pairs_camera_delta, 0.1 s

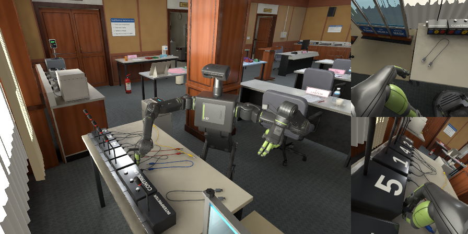R -247 294 1309, -12 90 43, -39 -44 81, 7, tips 15 31 124, 25 55 127, 5 52 126, -10 43 56, -22 42 51. L 456 145 1062, -18 62 76, 39 -67 63, 96, tips 15 12 123, 23 -106 124, 6 -106 125, -10 -40 66, -21 -39 60. Base. Camera 1642, 0 -91 -40

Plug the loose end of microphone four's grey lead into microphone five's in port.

R: position x=-13 y=+3 z=-10 rotation rx=-0.9 ry=-0.4 rz=+0.7 grip=-7 thumb thumb_x=+4 thumb_y=+36 thumb_z=-16 index index_x=-7 index_y=-22 index_z=-10 middle middle_x=-1 middle_y=-18 middle_z=-11 ring ring_x=+0 ring_y=+0 ring_z=+0 little little_x=+1 little_y=-1 little_z=+1 | L: position x=-1 y=+0 z=+0 rotation rx=+0.0 ry=+0.1 rz=-0.1 thumb thumb_x=+0 thumb_y=+0 thumb_z=+0 index index_x=-1 index_y=+0 index_z=+0 middle middle_x=+0 middle_y=+0 middle_z=+0 ring ring_x=+0 ring_y=+0 ring_z=+0 little little_x=+0 little_y=+0 little_z=+0 | base forward=+0 left=+0 turn_left=+0.0
